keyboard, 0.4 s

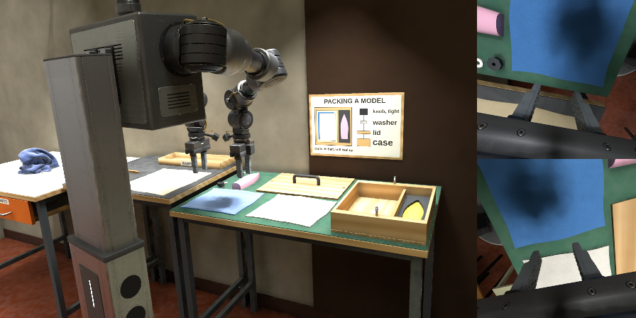R -7 406 1464, 0 100 1, 52 -1 85, 50. L -189 406 1576, 0 100 0, -52 0 -85, 50. Base. Camera 535, -2 23 97, 100 7 0

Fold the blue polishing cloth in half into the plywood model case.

R> d1 f73 s2 q1 L> f74 s7 q1
